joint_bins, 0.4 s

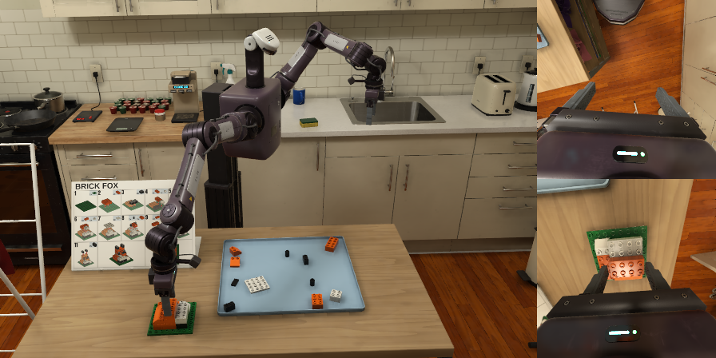R joints 15 108 -90 51 -26 54 -132, 67 -828 76, 0 0 -100, 35 -94 0, 67. L joints 147 15 -131 88 -74 55 150, 498 116 355, 0 0 -100, 0 100 0, 110. Torso joints 753. Base. Camera 675 -1754 993, -28 85 -44, 95 30 -2

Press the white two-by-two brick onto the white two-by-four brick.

127 129 129 128 128 129 128 166 128 128 128 128 128 128 128 255 128 128 128 128
